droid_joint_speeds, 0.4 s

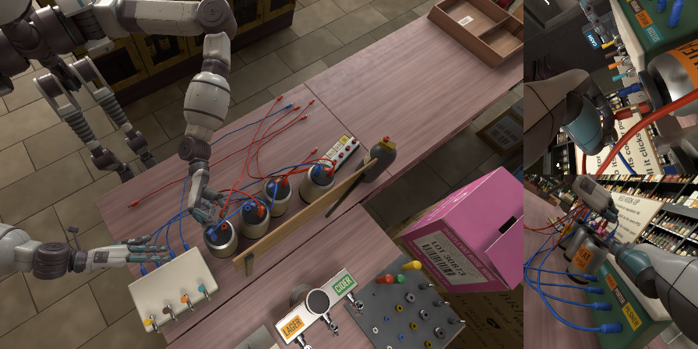R joints 110 46 -92 90 115 -20 -35, 868 -72 150, 28 38 -88, 49 73 47, 36, tips 73 128 92, 38 178 119, 6 190 126. L joints 134 48 -123 102 -26 -37 49, 946 210 280, 95 29 -12, -31 94 -14, 0, tips 25 -48 133, 28 -64 135, 9 -56 78. Torso joints 413. Base. Camera 1188 134 1184, -30 27 -91, 58 81 4

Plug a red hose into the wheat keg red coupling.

[0.00, 0.00, 0.00, 0.00, 0.00, 0.00, 0.00, 0.70, 0.000, 0.000, 0.000, 0.000, 0.000, 0.000, 0.000, 0.000, 0.000, 0.01, 0.00, 0.00, 0.00, 0.01, 0.01, -0.01, 1.00, 0.000, 0.000, 0.000, 0.000, 0.000, 0.000, 0.000, 0.000, 0.000, 0.000, 0.000, 0.000, 0.000]
